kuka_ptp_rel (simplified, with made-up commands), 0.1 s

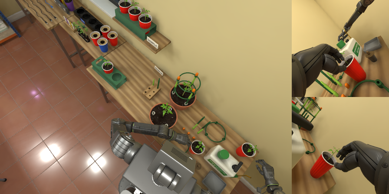R joints -1 53 14 68 122 -58 -82, 495 -503 937, 48 30 -83, 71 42 56, 15, tips 13 25 104, 20 53 105, 5 53 105, -9 34 55, -18 33 50. L joints 19 35 -60 121 46 -29 -12, 349 -71 921, 17 -52 -84, -26 79 -55, 15, tips 13 -26 104, 20 -53 105, 5 -53 105, -8 -34 56, -18 -33 50. Torso joints 785. Base. Camera -4 55 2091, 38 23 -90, 56 -82 3

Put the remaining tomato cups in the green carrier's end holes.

R: PTP_REL {A1 1.28, A2 -0.29, A3 -0.54, A4 -1.46, A5 0.08, A6 -1.12, A7 -0.75}
L: PTP_REL {A1 0.25, A2 -0.20, A3 -0.10, A4 -0.35, A5 0.19, A6 0.05, A7 -0.14}
